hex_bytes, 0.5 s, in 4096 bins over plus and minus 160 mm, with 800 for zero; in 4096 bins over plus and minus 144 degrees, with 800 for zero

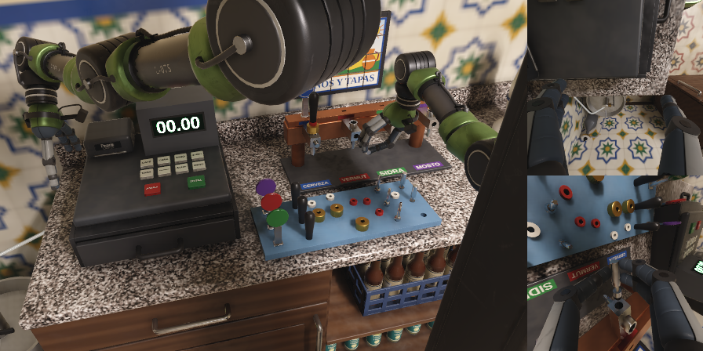R 256 630 948, -63 77 -11, -75 -64 -16, 8, tips 0 -13 145, 12 13 147, -12 13 146. L -478 537 785, 0 100 0, 9 0 -100, 126, tips 0 75 145, 12 -74 147, -12 -74 147. Base. Camera 1687, -2 60 80, 100 4 0

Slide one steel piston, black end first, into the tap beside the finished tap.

76980280A8028067FAFFF8008008008008008008008008008058017FD800800800000800800800800800800800800800800800800
